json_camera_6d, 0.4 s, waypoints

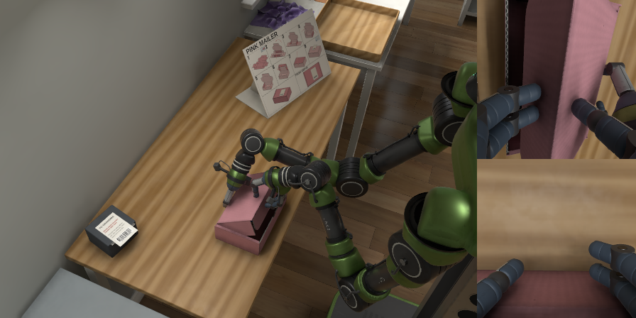R -30 123 1666, -22 57 79, 33 -72 61, 60, tips 0 -39 145, 12 38 147, -12 38 147. L 78 122 1529, -33 50 80, -85 -52 -3, 28, tips 0 22 145, 12 -22 146, -12 -23 147. Base. Camera 2156, 0 -67 -75
{"right": {"position": [-0.030, 0.123, 1.666], "rotation": [-0.918, -0.396, 0.027, 0.329, -0.721, 0.610], "gripper": 0.060, "thumb": [0.000, -0.039, 0.145], "index": [0.012, 0.038, 0.147], "middle": [-0.012, 0.038, 0.147]}, "left": {"position": [0.078, 0.122, 1.529], "rotation": [-0.402, 0.693, -0.599, -0.854, -0.519, -0.027], "gripper": 0.028, "thumb": [0.000, 0.022, 0.145], "index": [0.012, -0.022, 0.146], "middle": [-0.012, -0.023, 0.147]}, "base": [0.000, 0.000, 0.000]}

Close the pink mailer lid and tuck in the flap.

{"right": {"position": [-0.030, 0.123, 1.666], "rotation": [-0.919, -0.394, 0.022, 0.325, -0.722, 0.610], "gripper": 0.060, "thumb": [0.000, -0.039, 0.146], "index": [0.012, 0.038, 0.147], "middle": [-0.012, 0.038, 0.147]}, "left": {"position": [0.080, 0.135, 1.540], "rotation": [-0.396, 0.698, -0.597, -0.822, -0.560, -0.109], "gripper": 0.026, "thumb": [0.000, 0.023, 0.145], "index": [0.012, -0.020, 0.146], "middle": [-0.012, -0.020, 0.146]}, "base": [0.000, 0.000, 0.000]}
